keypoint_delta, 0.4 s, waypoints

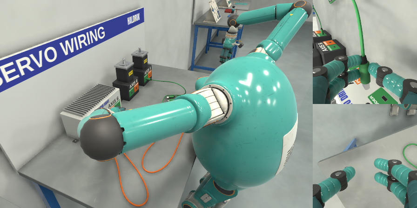R 427 503 1197, -1 100 0, -67 -1 -75, 27, tips 0 -22 145, 12 21 147, -12 21 147. L -163 587 737, 12 62 78, -23 78 -58, 8, tips 0 13 144, 12 -12 146, -12 -13 146. Base. Camera 699, 0 57 82, 100 0 0

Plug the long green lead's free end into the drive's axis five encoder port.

R500500500497500496503500503t500500500i500500500m500500500 L455538486540451527538459509t500481491i500515494m500517493 B500500500
